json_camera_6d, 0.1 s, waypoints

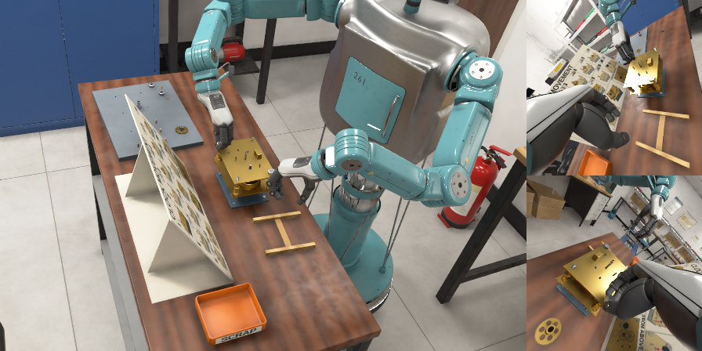R -114 -91 1435, -10 76 65, 45 61 -65, 9, tips 15 35 124, 23 59 124, 5 58 125. L 62 47 1229, -12 72 68, 92 35 -21, 33, tips 16 -23 124, 21 -71 126, 4 -71 126. Base. Camera 1892, 12 -72 -68
{"right": {"position": [-0.114, -0.091, 1.435], "rotation": [0.888, -0.229, 0.399, 0.451, 0.613, -0.649], "gripper": 0.009, "thumb": [0.015, 0.035, 0.124], "index": [0.023, 0.059, 0.124], "middle": [0.005, 0.058, 0.125]}, "left": {"position": [0.062, 0.047, 1.229], "rotation": [0.385, -0.600, 0.701, 0.915, 0.346, -0.206], "gripper": 0.033, "thumb": [0.016, -0.023, 0.124], "index": [0.021, -0.071, 0.126], "middle": [0.004, -0.071, 0.126]}, "base": [0.000, 0.000, 0.000]}

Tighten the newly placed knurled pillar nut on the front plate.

{"right": {"position": [-0.114, -0.091, 1.435], "rotation": [0.983, -0.011, 0.184, 0.147, 0.652, -0.744], "gripper": 0.000, "thumb": [0.016, 0.052, 0.117], "index": [0.022, 0.052, 0.122], "middle": [0.005, 0.050, 0.121]}, "left": {"position": [0.062, 0.046, 1.229], "rotation": [0.378, -0.600, 0.705, 0.918, 0.342, -0.201], "gripper": 0.034, "thumb": [0.015, -0.022, 0.125], "index": [0.021, -0.071, 0.126], "middle": [0.004, -0.071, 0.126]}, "base": [0.000, 0.000, 0.000]}
